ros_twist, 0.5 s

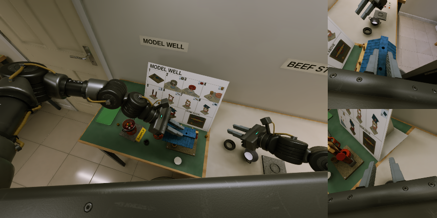R 373 -343 140, 67 43 -60, 54 -84 0, 31. L 340 -79 219, -27 -80 -53, -95 33 0, 19. Base. Camera 121 -4 708, 56 -3 -83, -5 -100 0

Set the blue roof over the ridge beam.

right_twist: {linear: {x: 0.000, y: 0.000, z: 0.000}, angular: {x: 0.00, y: 0.00, z: 0.00}}
right_gripper: {position: 0.031}
left_twist: {linear: {x: 0.069, y: -0.065, z: -0.005}, angular: {x: -0.02, y: 0.00, z: 0.00}}
left_gripper: {position: 0.000}
cmd_vel: {linear: {x: 0.000, y: 0.000}, angular: {z: 0.000}}
